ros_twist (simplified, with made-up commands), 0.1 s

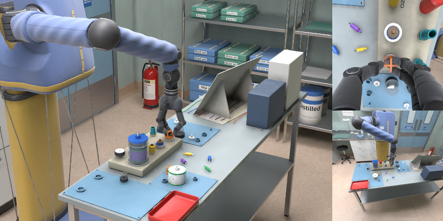R 685 31 52, 0 0 -100, -100 0 0, 19, tips 0 -20 176, 15 20 178, -15 22 177. Base. Camera 1766 -1875 1052, -46 80 -38, 87 50 0

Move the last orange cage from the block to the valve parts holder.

twist: {linear: {x: 0.001, y: 0.003, z: 0.053}, angular: {x: 0.00, y: 0.00, z: 0.00}}
gripper: {position: 0.004}
thumb: {thumb_x: 0.000, thumb_y: 0.000, thumb_z: 0.000}
index: {index_x: 0.000, index_y: 0.000, index_z: 0.000}
middle: {middle_x: 0.000, middle_y: 0.000, middle_z: 0.000}
cmd_vel: {linear: {x: 0.000, y: 0.000}, angular: {z: 0.00}}
